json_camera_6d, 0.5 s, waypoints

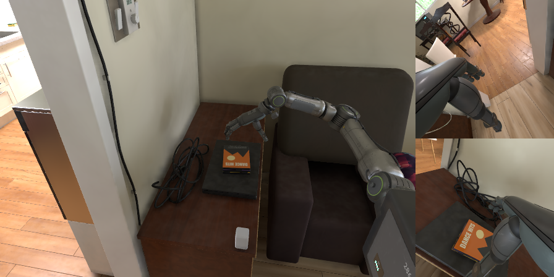R 180 6 1333, -1 84 54, -100 -6 7, 114, tips 18 -34 135, 25 144 135, 5 145 135, -15 145 131, -34 141 108. L -133 605 747, 3 83 56, 98 8 -18, 114, tips 18 13 147, 25 -124 148, 5 -125 149, -15 -125 145, -33 -123 122. Camera 1719, -3 -83 -56
{"right": {"position": [0.180, 0.006, 1.333], "rotation": [-0.086, 0.534, -0.841, -0.996, -0.057, 0.065], "gripper": 0.114, "thumb": [0.018, -0.034, 0.135], "index": [0.025, 0.144, 0.135], "middle": [0.005, 0.145, 0.135], "ring": [-0.015, 0.145, 0.131], "little": [-0.034, 0.141, 0.108]}, "left": {"position": [-0.133, 0.605, 0.747], "rotation": [0.196, -0.551, 0.811, 0.980, 0.084, -0.180], "gripper": 0.114, "thumb": [0.018, 0.013, 0.147], "index": [0.025, -0.124, 0.148], "middle": [0.005, -0.125, 0.149], "ring": [-0.015, -0.125, 0.145], "little": [-0.033, -0.123, 0.122]}}

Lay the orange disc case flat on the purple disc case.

{"right": {"position": [0.187, 0.001, 1.328], "rotation": [-0.086, 0.530, -0.844, -0.996, -0.056, 0.066], "gripper": 0.114, "thumb": [0.018, -0.034, 0.135], "index": [0.025, 0.144, 0.135], "middle": [0.005, 0.145, 0.135], "ring": [-0.015, 0.145, 0.131], "little": [-0.035, 0.142, 0.108]}, "left": {"position": [-0.133, 0.605, 0.747], "rotation": [0.196, -0.550, 0.812, 0.980, 0.083, -0.181], "gripper": 0.114, "thumb": [0.018, 0.013, 0.147], "index": [0.025, -0.124, 0.148], "middle": [0.005, -0.125, 0.149], "ring": [-0.015, -0.125, 0.145], "little": [-0.033, -0.123, 0.122]}}
